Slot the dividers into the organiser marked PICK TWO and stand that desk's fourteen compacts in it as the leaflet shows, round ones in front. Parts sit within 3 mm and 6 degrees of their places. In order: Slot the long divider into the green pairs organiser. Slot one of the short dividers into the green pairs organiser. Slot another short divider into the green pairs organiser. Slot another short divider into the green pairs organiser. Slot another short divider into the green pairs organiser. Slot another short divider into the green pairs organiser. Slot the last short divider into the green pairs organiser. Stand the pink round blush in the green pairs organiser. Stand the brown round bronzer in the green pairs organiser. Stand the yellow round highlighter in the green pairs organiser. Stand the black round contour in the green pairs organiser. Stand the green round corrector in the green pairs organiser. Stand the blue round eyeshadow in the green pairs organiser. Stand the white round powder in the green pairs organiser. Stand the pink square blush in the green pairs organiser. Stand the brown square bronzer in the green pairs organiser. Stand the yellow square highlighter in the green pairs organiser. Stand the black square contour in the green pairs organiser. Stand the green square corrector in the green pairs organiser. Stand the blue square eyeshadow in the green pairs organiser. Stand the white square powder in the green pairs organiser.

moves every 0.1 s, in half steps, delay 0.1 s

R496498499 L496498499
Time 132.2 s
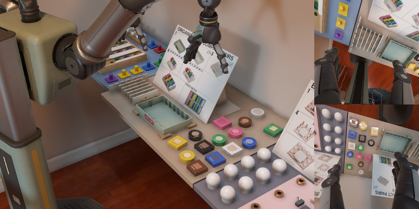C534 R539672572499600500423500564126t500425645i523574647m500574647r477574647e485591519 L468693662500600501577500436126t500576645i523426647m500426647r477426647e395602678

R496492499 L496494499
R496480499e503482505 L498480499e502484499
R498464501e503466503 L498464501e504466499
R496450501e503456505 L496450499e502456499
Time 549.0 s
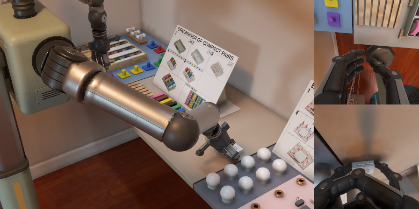C534 R558753552538584537439493579051t500457641i523456548m500525649r477455545e510659458 L436716651500600500554500416010t500515645i523487647m500487647r477487646e374616680

R491444511506518525500
R484444518507526538500
R480454525509534546500
R475468529510536549500
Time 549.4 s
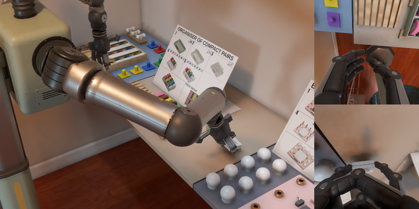C534 R556744554528589536452481586051t500457641i523456548m500526649r477455545e512656460 L436716651500600500554500416010t500515645i523487647m500487647r477487646e374616680

R472476530510536549500
R473478532510536549500
R472480530510534549500
R472482530510534549500
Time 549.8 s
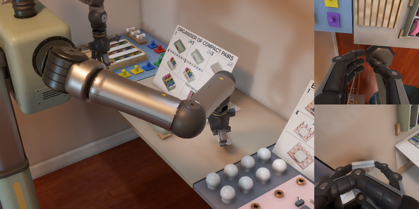C534 R550738561505592538488463592051t500457641i523456548m500526649r477455545e515656467 L436716651500600500554500416010t500515645i523487647m500487647r477487646e374616680

R472482530510536549500
R472482530510536549500e504508524
R473482528512536550500
R473484528513534548500
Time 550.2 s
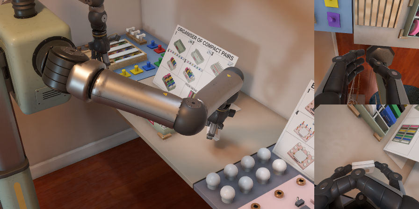C534 R543734567483587546527459587051t500457641i523456548m500526649r477455545e516658473 L436716651500600500554500416010t500515645i523487647m500487647r477487646e374616680

R471488527511534547500
R472488525510534549500
R472488525510536549500
R472490525511536547500
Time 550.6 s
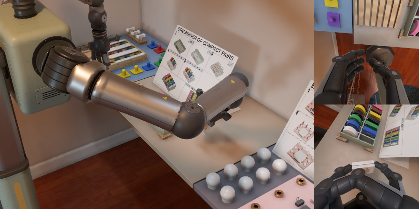C534 R538731574467574559562470573051t500457641i523456548m500526649r477455545e515663474 L436716651500600500554500416010t500515645i523487647m500487647r477487646e374616680

R477496518510530541500
R482502514510526537500
R490504508507518526500
R493504503503510514500
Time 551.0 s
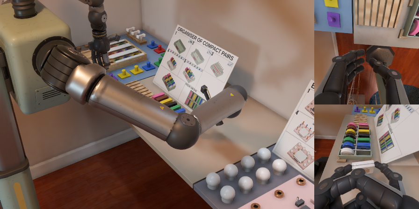C534 R533730579461558572584489554051t500457641i523456548m500526649r477455545e511671472 L436716651500600500554500416010t500515645i523487647m500487647r477487646e374616680

R497500501501506506500
R496502500502504504500
hold
R498500499
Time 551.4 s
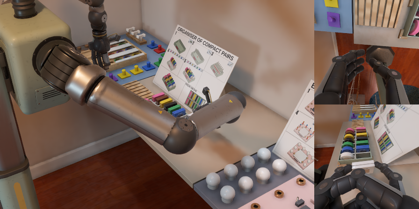C534 R532731579461553575587495548051t500457641i523456548m500526649r477455545e510673471 L436716651500600500554500416010t500515645i523487647m500487647r477487646e374616680

R498500499500502500500
hold
hold
hold
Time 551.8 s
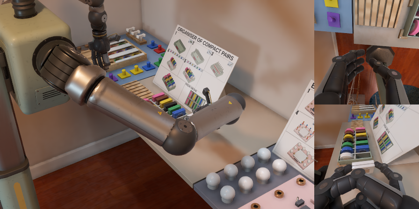C534 R532731579462553576588495547051t500457641i523456548m500526649r477455545e510674471 L436716651500600500554500416010t500515645i523487647m500487647r477487646e374616680

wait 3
R491498511
R481498526502504501500
R471498543503506499500
R464498553504508498500
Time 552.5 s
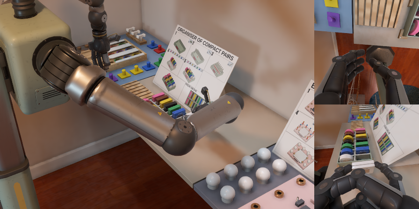C534 R531732582463553576588496546051t500457641i523456548m500526649r477455545e509675471 L436716651500600500554500416010t500515645i523487647m500487647r477487646e374616680

R468498548504508498500
R475500536
R482500524501502498500
R488500516
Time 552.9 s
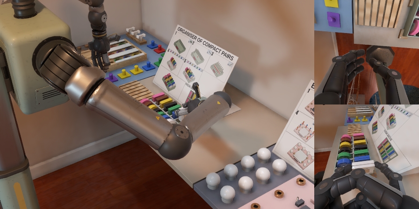C534 R524732592467552579590494542051t500457641i523456548m500526649r477455545e507680474 L436716651500600500554500416010t500515645i523487647m500487647r477487646e374616680

R493502507
R496504502
R497508501
R497510501
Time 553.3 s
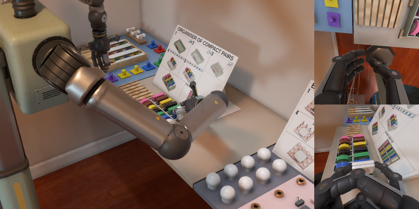C534 R523733595467552579591493542051t500457641i523456548m500526649r477455545e506681475 L436716651500600500554500416010t500515645i523487647m500487647r477487646e374616680

R498512499
R498510499e502498504
R498508499
R499504497
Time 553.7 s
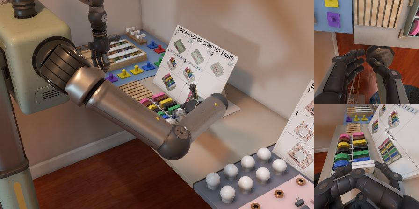C534 R523735595467552579591493542051t500457641i523456548m500526649r477455545e506681476 L436716651500600500554500416010t500515645i523487647m500487647r477487646e374616680

hold
hold
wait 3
R498504499
R498508499499500502500
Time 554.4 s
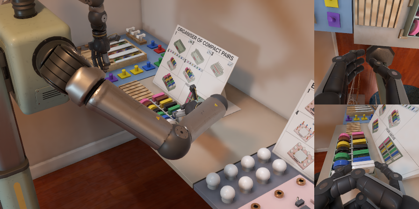C534 R523736595467552579591493542051t500457641i523456548m500526649r477455545e506681476 L436716651500600500554500416010t500515645i523487647m500487647r477487646e374616680

R498512499498500503500
R498514499498500503500
R498516499497500505500
R498510499497500505500
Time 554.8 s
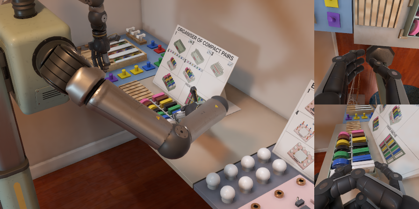C534 R523739595466552578591495542051t500457641i523456548m500526649r477455545e506682477 L436716651500600500554500416010t500515645i523487647m500487647r477487646e374616680

R498506499
R498504499499500502500
R498502499499500502500
hold
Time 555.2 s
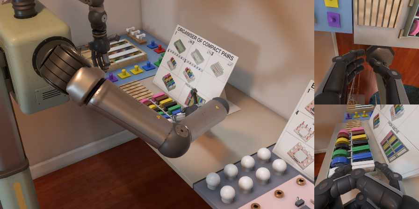C534 R522741595465552578591499542051t500457641i523456548m500526649r477455545e506682479 L436716651500600500554500416010t500515645i523487647m500487647r477487646e374616680

hold
Rt500493501m500506500
Rt500491501m500509500
Rt500490500m500511500
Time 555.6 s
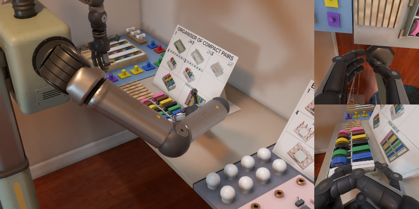C534 R522741595465552577591499542055t500455641i523456548m500528649r477455545e507682479 L436716651500600500554500416010t500515645i523487647m500487647r477487646e374616680

Rt500495500m500505499
Rt500500501m500499498
Rt500503501m500496498
hold
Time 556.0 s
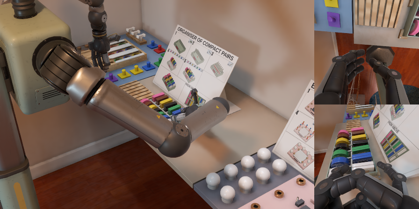C534 R522741595465552577591499542066t500449642i523456548m500533648r477455545e507682479 L436716651500600500554500416010t500515645i523487647m500487647r477487646e374616680

Rt500503500m500499499
hold
hold
R498484499
R498468496
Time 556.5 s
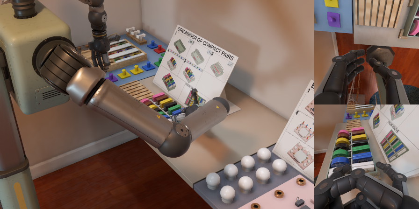C534 R522741595465553577591499542061t500452642i523456548m500531647r477455545e507682479 L436716651500600500554500416010t500515645i523487647m500487647r477487646e374616680

R499454490500498500500
R499444483500496500500
R501442468501494498500
R502450454501492498500
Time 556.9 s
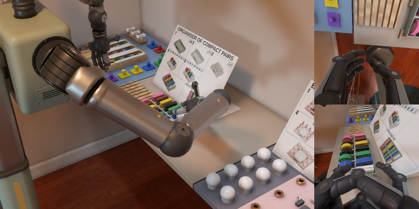C534 R523731592464553577590499544061t500452642i523456548m500531647r477455545e508679476 L436716651500600500554500416010t500515645i523487647m500487647r477487646e374616680

R502460454501490498500
R501470465501492498500
R500480477
R500490486500498500500
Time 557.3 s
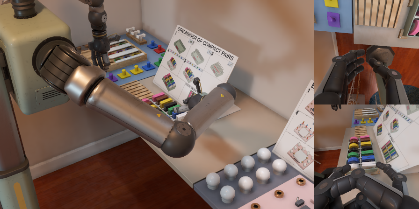C534 R524723584460553575587497548061t500452642i523456548m500531647r477455545e509674469 L436716651500600500554500416010t500515645i523487647m500487647r477487646e374616680

R498494492500498500500
hold
hold
hold
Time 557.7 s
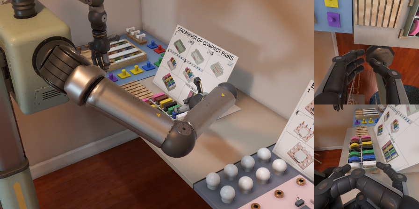C534 R524722583460553575587497549061t500452642i523456548m500531647r477455545e509673468 L436716651500600500554500416010t500515645i523487647m500487647r477487646e374616680

hold
hold
hold
hold
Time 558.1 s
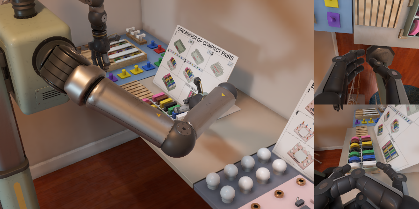C534 R524722583460553575587497549061t500452642i523456548m500531647r477455545e509673468 L436716651500600500554500416010t500515645i523487647m500487647r477487646e374616680

hold
hold
hold
hold
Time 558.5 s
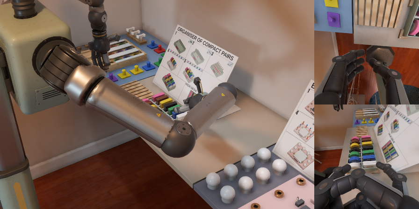C534 R524722583460553575587497549061t500452642i523456548m500531647r477455545e509673468 L436716651500600500554500416010t500515645i523487647m500487647r477487646e374616680

done
